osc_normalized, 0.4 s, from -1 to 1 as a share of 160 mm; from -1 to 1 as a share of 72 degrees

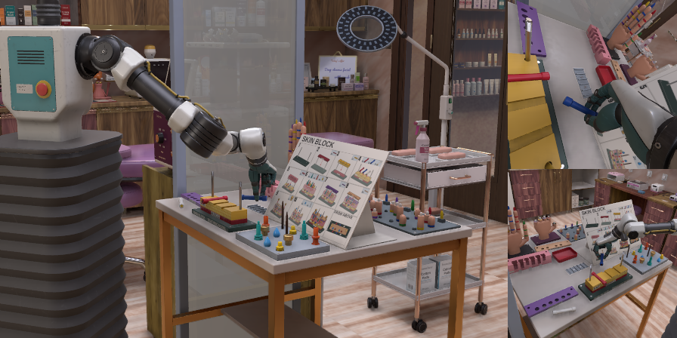R 397 -474 80, 0 0 -100, 100 1 0, 10, tips 15 34 124, 25 57 126, 7 59 125, -10 43 55, -22 42 51. Base. Camera -1681 -1116 588, 94 30 -19, 30 -95 0

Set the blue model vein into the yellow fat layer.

[-0.022, 0.197, 0.053, 0.006, -0.003, 0.224, 1.00, 0.000, 0.000, 0.000, 0.000, 0.000, 0.000, 0.000, 0.000, 0.000, 0.000, 0.000, 0.000, 0.000, 0.000, 0.000, 0.000, 0.000, 0.000]
